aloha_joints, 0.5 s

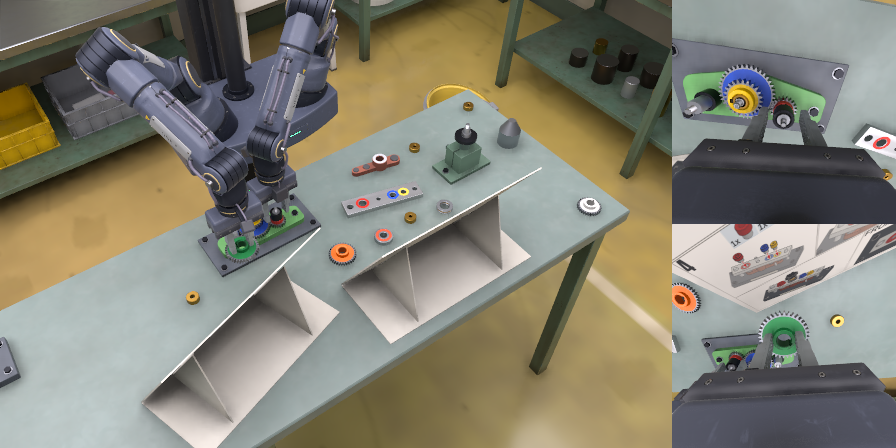R joints 20 35 23 93 -39 61 21, 496 -260 994, 0 0 -100, 0 -100 0, 31. L joints -42 60 1 90 -22 46 64, 389 -121 913, -1 0 -100, -6 100 0, 45. Torso joints 581. Base. Camera 1388 -551 2091, -56 34 -75, 54 84 -3
[-0.731, 1.052, 0.023, 1.578, -0.384, 0.795, 1.113, 0.41, 0.343, 0.603, 0.407, 1.630, -0.675, 1.060, 0.370, 0.28, 0.581, 0.000, 0.000, 0.000]

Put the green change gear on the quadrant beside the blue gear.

[-0.714, 0.880, 0.015, 1.682, -0.358, 0.853, 1.115, 0.41, 0.349, 0.593, 0.413, 1.649, -0.676, 1.054, 0.350, 0.00, 0.581, 0.000, 0.000, 0.000]
